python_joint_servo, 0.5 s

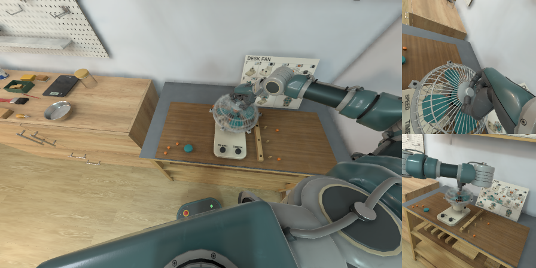R joints 73 80 -87 110 77 -41 8, 503 -295 230, 0 -1 -100, 90 45 0, 11, tips 18 29 107, 18 64 108, 7 45 63, -10 43 56, -22 42 51. Torso joints 840. Base. Head -14 60. Camera 116 -21 724, 48 -11 -87, -23 -97 0
arm.servo_j([1.268, 1.390, -1.520, 1.928, 1.337, -0.719, 0.137])
arm.gripper.move(0.011)
arm.move_thumb(0.018, 0.029, 0.107)
arm.move_index(0.018, 0.064, 0.108)
arm.move_middle(0.007, 0.045, 0.063)
arm.move_ring(-0.010, 0.043, 0.056)
arm.move_little(-0.022, 0.042, 0.051)
torso.move(0.840)
base.move(0.000, 0.000, 0.000)
head.move(-0.236, 1.052)

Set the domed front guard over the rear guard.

arm.servo_j([1.290, 1.400, -1.498, 1.942, 1.361, -0.758, 0.130])
arm.gripper.move(0.018)
arm.move_thumb(0.017, 0.024, 0.107)
arm.move_index(0.017, 0.069, 0.108)
arm.move_middle(0.007, 0.044, 0.067)
arm.move_ring(-0.010, 0.042, 0.058)
arm.move_little(-0.022, 0.041, 0.052)
